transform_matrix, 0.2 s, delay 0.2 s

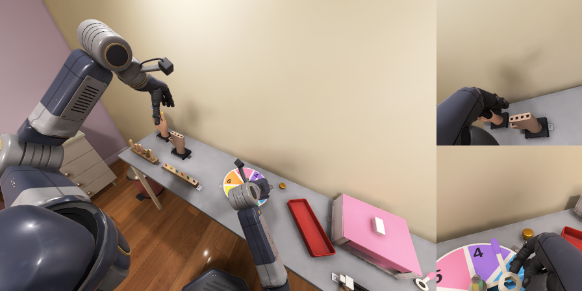R 493 -13 83, 42 27 -87, 54 -84 0, 14, tips 18 26 107, 18 66 108, 7 45 64, -10 42 58, -21 40 52. L 485 337 395, 0 0 -100, -99 -16 0, 96, tips 15 12 123, 21 -106 124, 4 -106 125, -13 -107 122, -28 -104 102. Base. Camera 112 26 655, 70 22 -68, 30 -95 0
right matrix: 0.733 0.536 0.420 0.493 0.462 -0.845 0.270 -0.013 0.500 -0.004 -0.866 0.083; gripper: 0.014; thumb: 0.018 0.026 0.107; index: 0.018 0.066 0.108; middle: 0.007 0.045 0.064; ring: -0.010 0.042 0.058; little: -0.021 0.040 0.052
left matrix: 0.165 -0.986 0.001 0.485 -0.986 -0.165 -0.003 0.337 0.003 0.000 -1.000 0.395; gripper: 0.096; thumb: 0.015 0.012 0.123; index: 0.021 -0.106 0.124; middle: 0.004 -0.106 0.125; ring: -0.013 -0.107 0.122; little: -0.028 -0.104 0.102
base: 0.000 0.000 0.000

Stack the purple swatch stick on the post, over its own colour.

right matrix: 0.836 0.269 0.479 0.522 0.232 -0.963 0.136 0.002 0.498 -0.003 -0.867 0.094; gripper: 0.000; thumb: 0.018 0.028 0.105; index: 0.018 0.061 0.107; little: -0.021 0.041 0.052
left matrix: 0.165 -0.986 0.000 0.485 -0.986 -0.165 -0.004 0.337 0.004 0.000 -1.000 0.395
